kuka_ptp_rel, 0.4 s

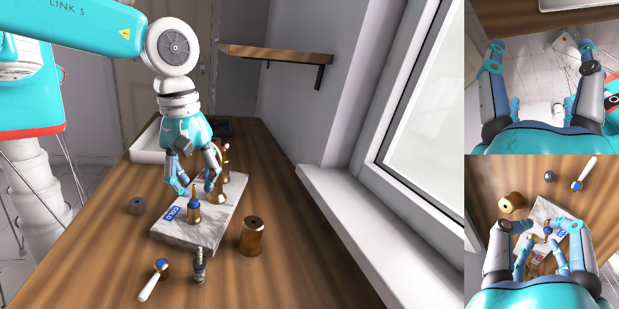R joints 91 133 -106 104 99 -68 -118, 236 -688 157, 15 -12 -98, -22 96 -15, 39, tips 0 -26 123, 26 0 123, 0 26 123, -27 0 123. L joints 108 42 -70 95 -68 98 -11, 412 74 299, 0 0 -100, 0 -100 0, 126, tips 0 73 123, 73 0 123, 0 -73 123, -73 0 123. Torso joints 403. Base. Camera 46 -966 379, 63 64 -44, 74 -67 9

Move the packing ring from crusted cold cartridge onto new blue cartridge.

R: PTP_REL {A1 -1.42, A2 -7.99, A3 -9.96, A4 -19.51, A5 10.97, A6 -0.65, A7 -17.54}
R: GRIP(39.3)
L: PTP_REL {A1 -0.01, A2 0.06, A3 0.01, A4 0.07, A5 0.01, A6 -0.01, A7 0.02}
